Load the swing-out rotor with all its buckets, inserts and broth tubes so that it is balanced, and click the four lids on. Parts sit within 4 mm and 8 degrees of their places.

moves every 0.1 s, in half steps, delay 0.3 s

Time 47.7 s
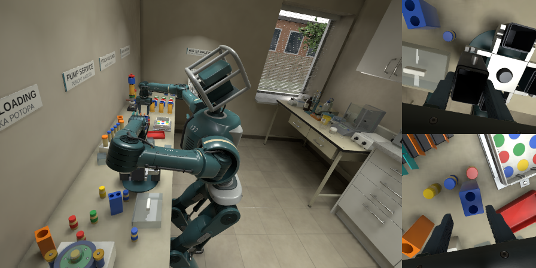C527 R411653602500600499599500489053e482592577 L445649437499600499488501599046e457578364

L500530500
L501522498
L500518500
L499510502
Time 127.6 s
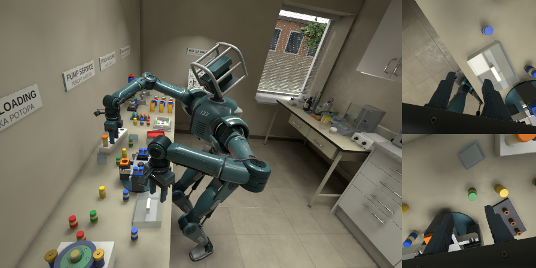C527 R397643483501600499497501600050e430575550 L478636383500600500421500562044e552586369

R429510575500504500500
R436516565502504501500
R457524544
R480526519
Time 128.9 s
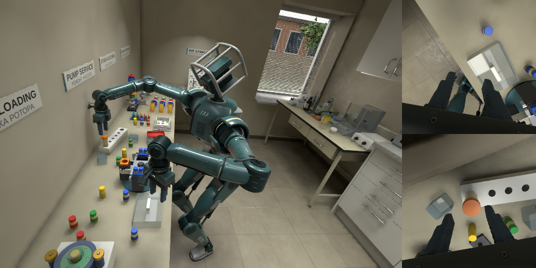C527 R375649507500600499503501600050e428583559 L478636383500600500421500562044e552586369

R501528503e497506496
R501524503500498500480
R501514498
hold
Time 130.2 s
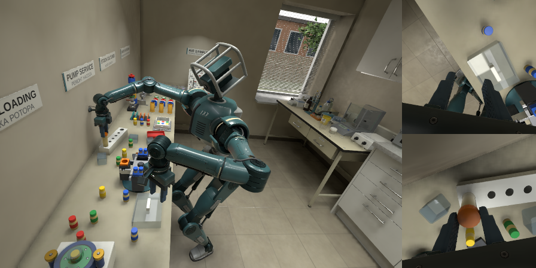C527 R375649508501600500502500600034e429582559 L478636383500600500421500562044e552586369

R511406485502506501500
R525414470502508501500e514454480
R544438450500508500500e513458477
R556462438500508500500
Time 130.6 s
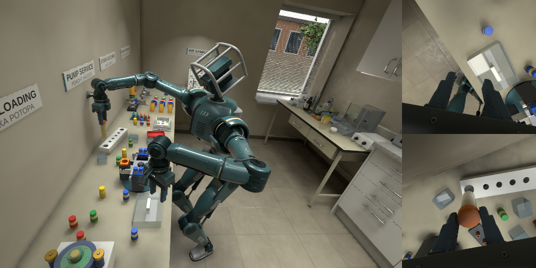C527 R376628507500600500505500600034e431573558 L478636383500600500421500562044e552586369

R562484430500508500500
R564496426501508498500
R565500425499510497500
R567500424498510499500
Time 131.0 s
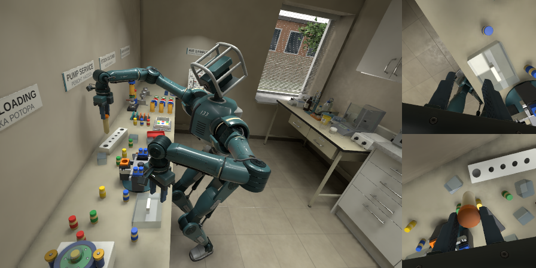C527 R388618494500600501511499599034e433566553 L478636383500600500421500562044e552586369

R566500427500508500500e512484457
R566500427500508500500e513484449
R565500425500508500500e516488448
R564502426500508500500
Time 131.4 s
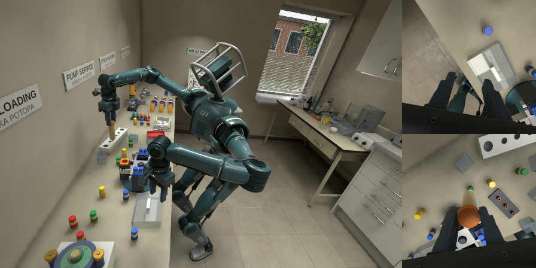C527 R402618477501600501518499598034e435563544 L478636383500600500421501562044e552586369

R560502431500508500500
R553504439498508499500
R539508456498506499500
R524510474
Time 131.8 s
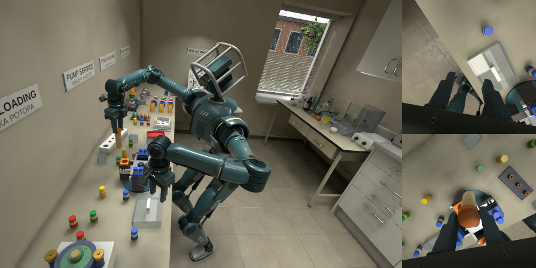C527 R416618460501600501524498597034e438562531 L478636383500600500421500562044e552586369

R510508489
R502502496
hold
hold
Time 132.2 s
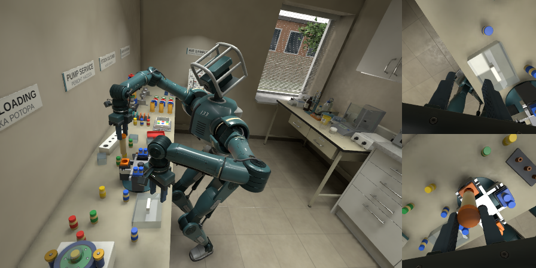C527 R422620453501600501527499596034e440562526 L478636383500600500421500562044e552586369

R504522502
R505542503
R504548502
R504544502e496508498
R502542501e497508496
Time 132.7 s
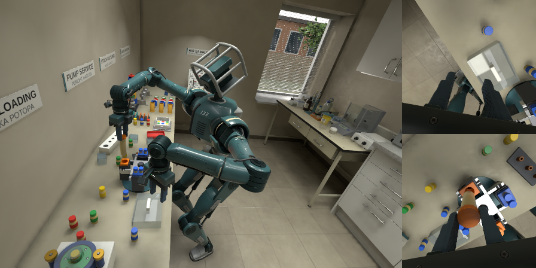C527 R423623454501600501527499596034e439564526 L478636383500600500421500562044e552586369

R502540501e495512497
R502552501e490522498
R500562500
R502566501
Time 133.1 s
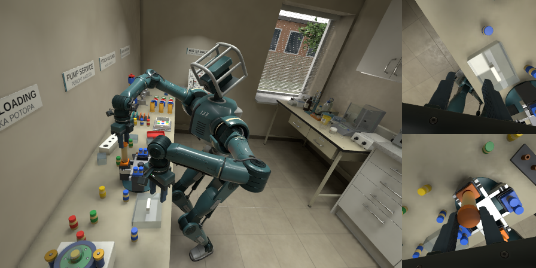C527 R423633454501600501527499596034e438566526 L478636383500600500421500562044e552586369

R502564501
R502548501
R502528501
R502514501
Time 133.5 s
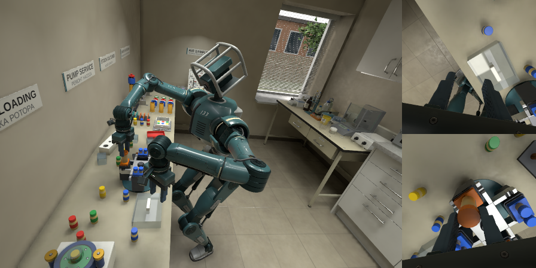C527 R423647454500600500527499596034e435573525 L478636383500600500421500562044e552586369

hold
hold
R502500501500500500510
R502500501500500500508
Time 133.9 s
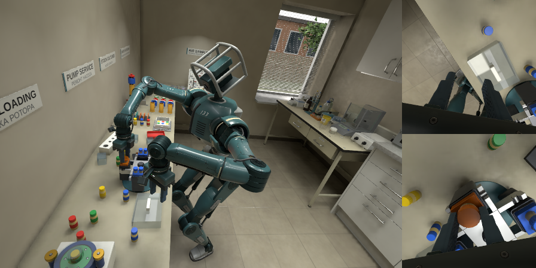C527 R423652454500600500527500596034e435575524 L478636383500600500421500562044e552586369

hold
hold
R499488502
R499466502501502498500
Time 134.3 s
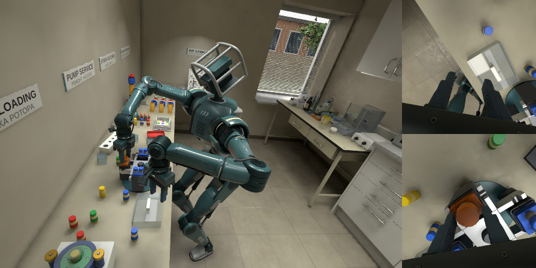C527 R424652454500600500527500596042e435575524 L478636383500600500421500562044e552586369

R502454519500506500521
R506458552500514500500
R511470583500522500500e496456578
R513486597501524498500e498462588
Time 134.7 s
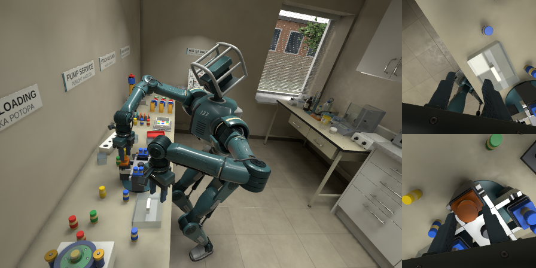C527 R424646455500600501529499596043e435572527 L478636383500600500421500562044e552586369

R514496600501524498500
R514500600501522498500
R515500603501522498500
R514500602502524501500
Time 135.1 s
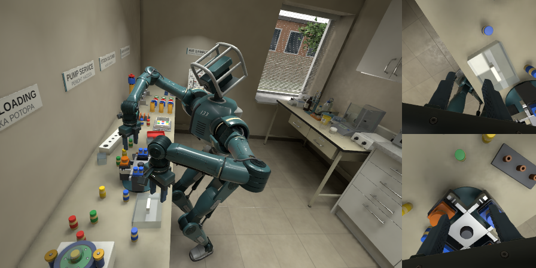C527 R426642475500600500545500589063e434564546 L478636383500600500421500562044e552586369

R514500600502524501500e521490594
R515500598501522498500e522508599
R515498598501522498500e521532605
R513500599500522500500e526550612
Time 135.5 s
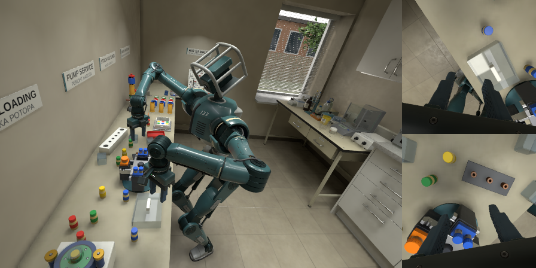C527 R430642498500600500560500580063e438561568 L478636383500600500421500562044e552586369

R513500599500522500500e536556610
R513500597501522498500e546562604
R513508595503522499500e551570593
R512524592502522501500e558576583
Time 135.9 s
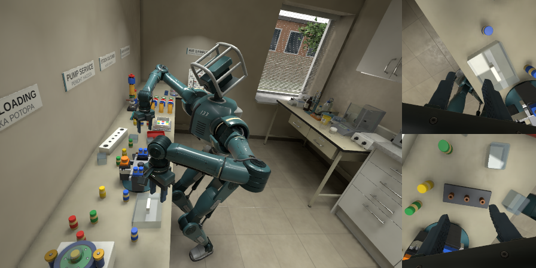C527 R433642520500600500573500568063e444571593 L478635383500600500421500562044e552586369

R508544572500522500500e553566565
R505566545500522500500e533554538
R503568521503516499500e509536513
R501550507503510499500
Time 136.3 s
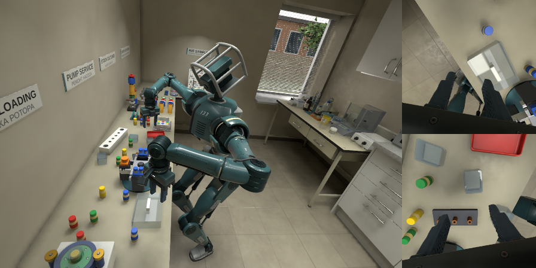C527 R435647540500600500584500555063e457587612 L478636383500600500421500562044e552586369

R499528502500506500500
R500510500
hold
hold
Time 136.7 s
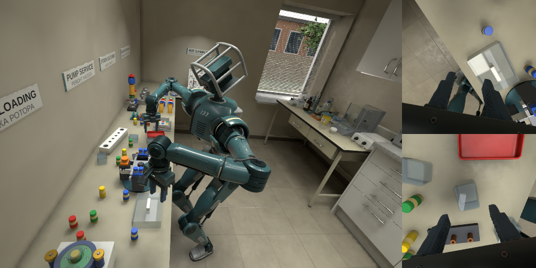C527 R436659543501600501588499547063e458592613 L478636383500600500421500562044e552586369

hold
R496524503
R496546505500502500500
R496550505
R496546505
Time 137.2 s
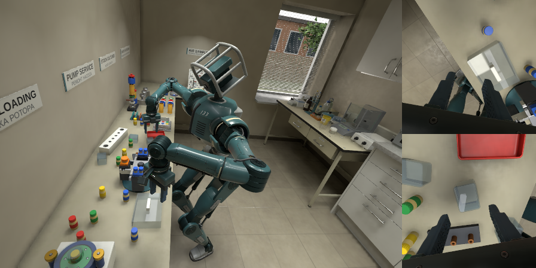C527 R436659543500600500589500546063e458593613 L478636383500600500421500562044e552586369

R496542503
R497538501502502501500
R499534502e491516496
R500530500500500500477e496520500
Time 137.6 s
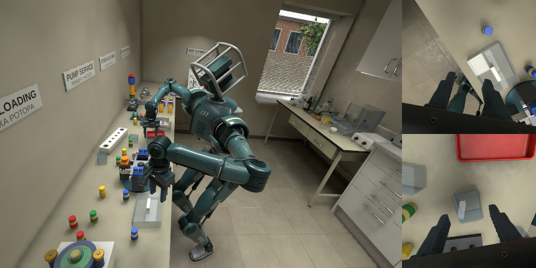C527 R435671544501600501589499546063e456594612 L478636383500600500421500562044e552586369

R500518500
R500506500
hold
R500502500
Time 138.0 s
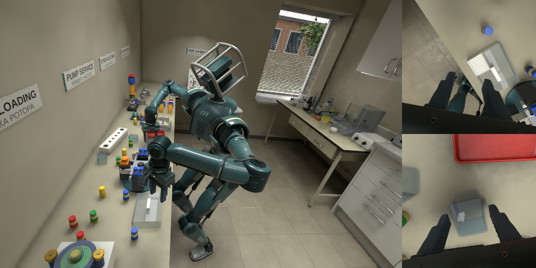C527 R434678544501600502589499545053e454597611 L478636383500600500421500562044e552586369

hold
R500502500500500500492
R500498500
R500478500
R500454500
R500428500
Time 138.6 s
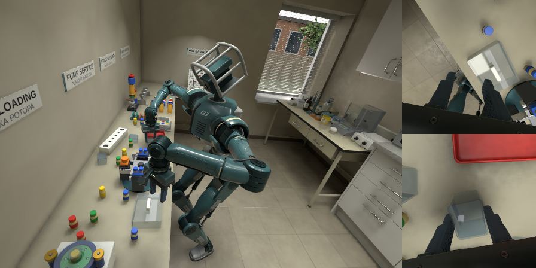C527 R434678544500600502589499545047e454597611 L478636383500600500421500562044e552586369

R497410501
R499400502500496500500
R501400498500492500500
R501404483502484501500
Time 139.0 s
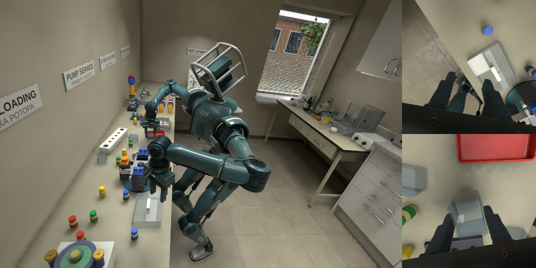C527 R434663544500600501589499545047e458595614 L478636383500600500421500562044e552586369

R503412461503474499500e464462469
R506436436501470498500e447452448
R507462415500470500500e438448431
R509482402500470500500e433454417
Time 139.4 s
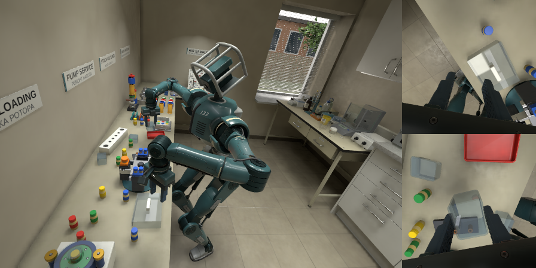C527 R435641540500600501583499556047e456590612 L478635383500600500421500562044e552586369

R510496401500470500500e437462408
R511502399498470499500e445470405
R511502399497470501500
R510500401497472501500
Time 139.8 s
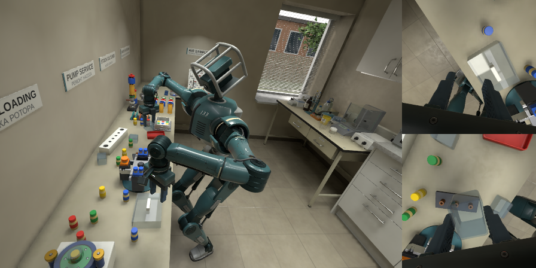C527 R436636522500600502570499572047e445582599 L478635383500600500421500562044e552586369

R509500398500470500500
R509500398500470500500
R511500399497470501500e486490398
R508500400497470501500e494492402
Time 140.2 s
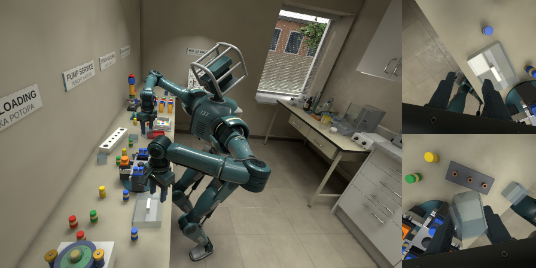C527 R439636496500600501549499587047e432576570 L478636383500600500421501562044e552586369

R508500400499470502500e499500400
R509500398499470502500e505504401
R509500398497470501500e512506404
R509500398498470499500
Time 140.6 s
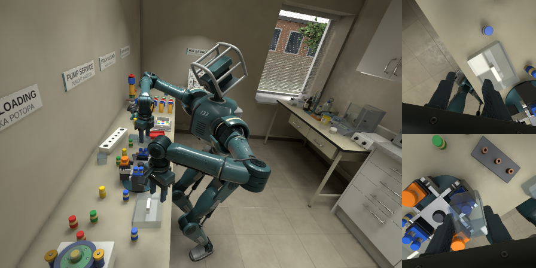C527 R441636474500600501527499596047e430575547 L478635383500600500421501562044e552586369

R508500400500470500500
R506500403499472502500
R506504412497476501500
R503508437497482501500
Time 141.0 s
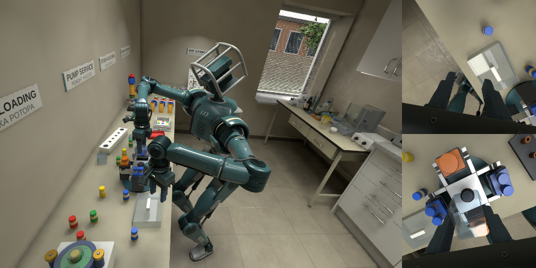C527 R444636451500600501504499600047e434577525 L478636383500600500421501562044e552586369

R499510464499488502500
R498506486499494502500
R497502496
hold
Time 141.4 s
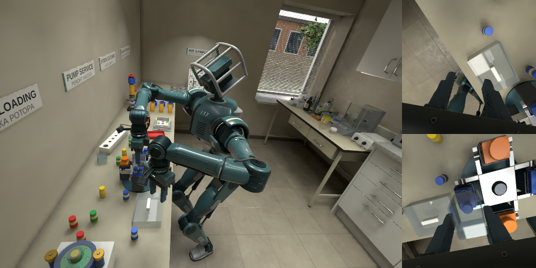C527 R445638436500600500489500599047e440580511 L478636383500600500421500562044e552586369

hold
R499510502501502498500
R498524504502502496500
R498534504
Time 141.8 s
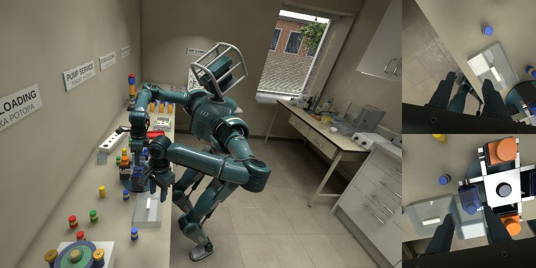C527 R445638436500600500489500599047e440581511 L478636383500600500421500562044e552586369

R499538502
R500534500
R500526500
R500514500
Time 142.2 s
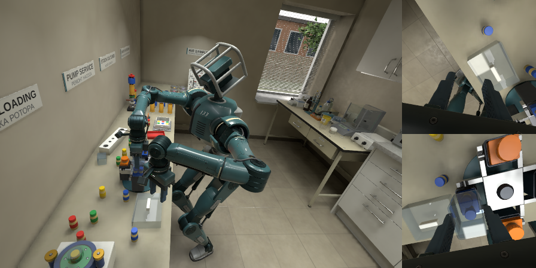C527 R445645436501600501490499599047e439584511 L478636383500600500421500562044e552586369

hold
hold
hold
R501504498
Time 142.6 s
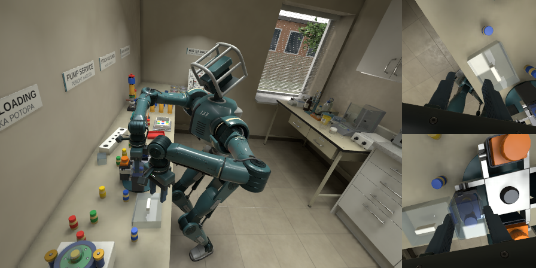C527 R445649436501600501490500599047e439586511 L478636383500600500421500562044e552586369

R501512498
R501518498
R500520500
R500522500
R500530500
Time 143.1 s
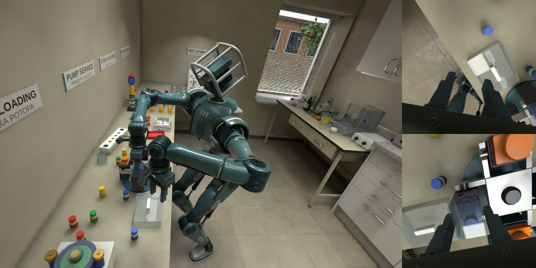C527 R445651436501600501490499599047e439587510 L478636383500600500421500562044e552586369

R502532501
hold
hold
R502520501
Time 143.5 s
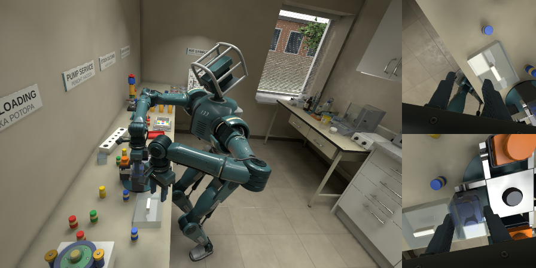C527 R445651436501600500490500599047e439588510 L478635383500600500421500562044e552586369

R502512501
R503504499
R503498499
hold
R500496500
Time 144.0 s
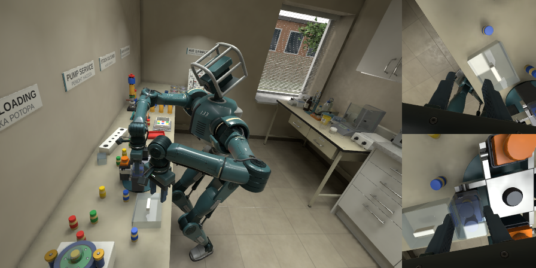C527 R445651436501600501490499599047e439588510 L478636383500600500421500562044e552586369

R500496500
hold
R500496500500502500510
R500498500500500500508
hold
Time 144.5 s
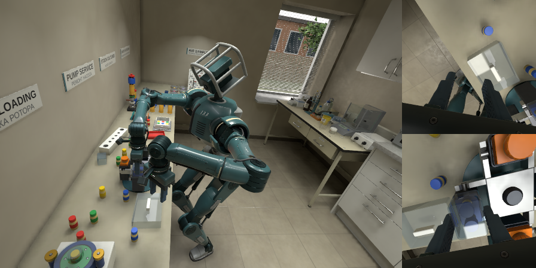C527 R445651436501600501489499599047e439588510 L478636383500600500421500562044e552586369

hold
R500496500
R500476500500502500500
R494456504500504500508
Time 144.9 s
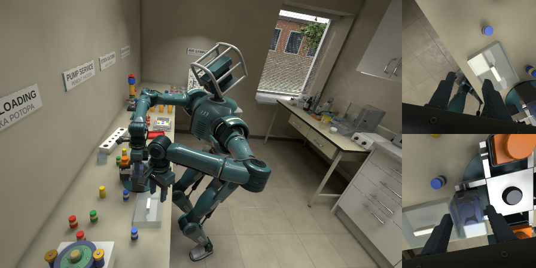C527 R445651436501600501490500599055e439587510 L478636383500600500421500562044e552586369

R473452520500516500500
R447460537500530500500
R430478549500536500500e479478550
R426492553500536500500e478486551
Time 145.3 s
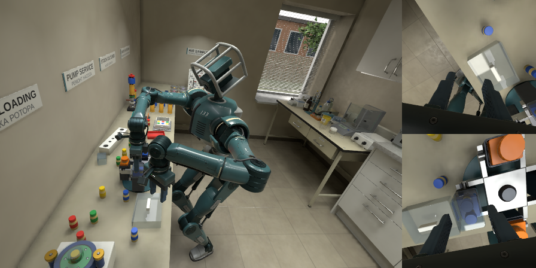C527 R442643438501600501495499600063e438583513 L478636383500600500421500562044e552586369

R426498553500536500500
R423500554500536500500
R423500554500536500500
R423500554502538501500
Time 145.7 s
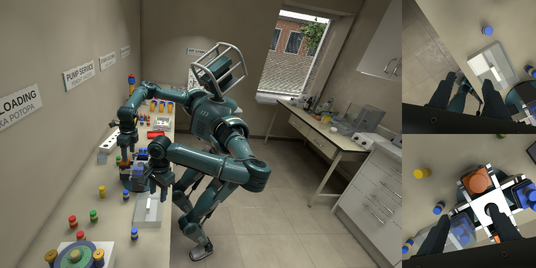C527 R426640449501600500523500597063e434581524 L478636383500600500421500562044e552586369

R421500553501538503500
R421500553499536502500
R423500554500536500500
R424500552500536500500
